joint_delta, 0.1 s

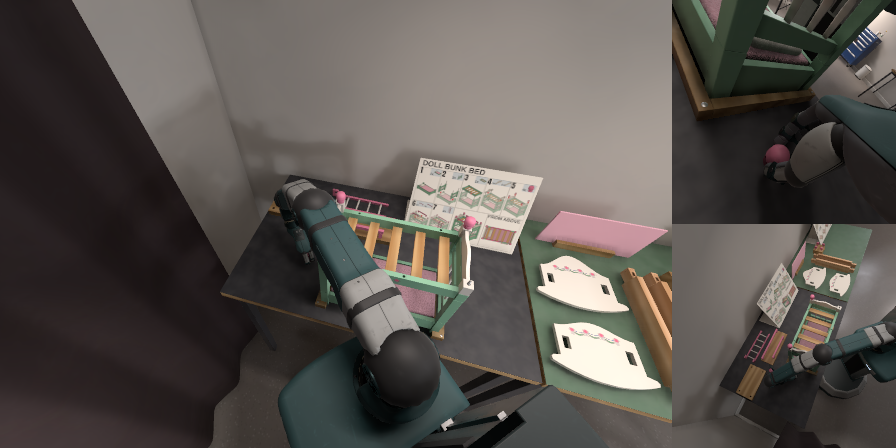R joints 1 81 53 84 -168, 565 -27 27, -2 -12 -99, -98 17 0, 22, tips 15 28 125, 21 66 126, 4 65 126. Torso joints 727. Base. Camera 9 139 895, 57 -29 -77, -45 -89 0

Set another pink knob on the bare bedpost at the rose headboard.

R500500499500500485t500504498i500498499m500499499 B500500500
